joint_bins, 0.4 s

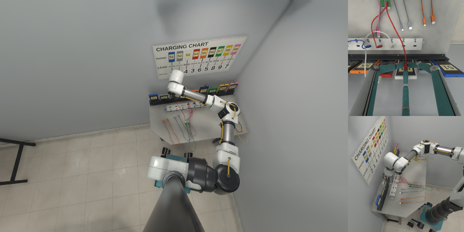R joints 74 12 -76 102 67 -99 5, 557 109 167, 16 7 -98, 16 98 9, 12, tips 0 -12 199, 10 6 199, -12 6 199. Torso joints 431. Base. Camera 38 7 1081, 35 7 -93, 20 -98 0

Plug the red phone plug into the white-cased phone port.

133 123 125 114 130 132 122 0 128 128 128 128 128 128 128 129 128 128 128 128 128
